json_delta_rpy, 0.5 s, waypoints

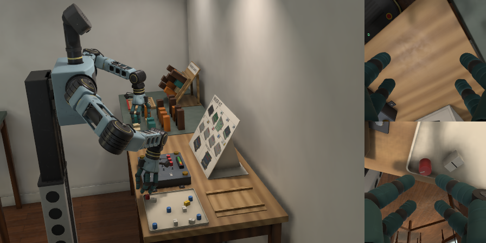R 278 -260 56, -32 -12 -94, 34 -94 0, 23, tips 19 -19 131, 19 19 131, -19 20 131, -19 -20 131. L 329 333 156, 0 0 -100, 60 80 0, 80, tips 19 48 131, 19 -48 131, -19 -47 131, -19 47 131. Base. Camera 181 -1826 902, 16 93 -34, 98 -18 -4

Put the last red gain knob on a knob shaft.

{"right": {"position": {"x": -4.7, "y": -1.9, "z": -22.8}, "rotation": {"roll": 0.0, "pitch": 0.1, "yaw": -0.5}, "thumb": {"thumb_x": 0.0, "thumb_y": 0.1, "thumb_z": 0.0}, "index": {"index_x": 0.0, "index_y": -0.1, "index_z": 0.1}, "middle": {"middle_x": 0.0, "middle_y": -0.1, "middle_z": 0.1}, "ring": {"ring_x": 0.0, "ring_y": 0.1, "ring_z": 0.1}}, "left": {"position": {"x": 0.1, "y": -0.2, "z": 0.0}, "thumb": {"thumb_x": 0.0, "thumb_y": 0.2, "thumb_z": 0.0}, "index": {"index_x": 0.0, "index_y": 0.3, "index_z": -0.4}, "middle": {"middle_x": 0.0, "middle_y": -0.4, "middle_z": 0.0}, "ring": {"ring_x": 0.0, "ring_y": 0.4, "ring_z": 0.0}}, "base": {"forward": 0.1, "left": -0.1, "turn_left": 0.0}}
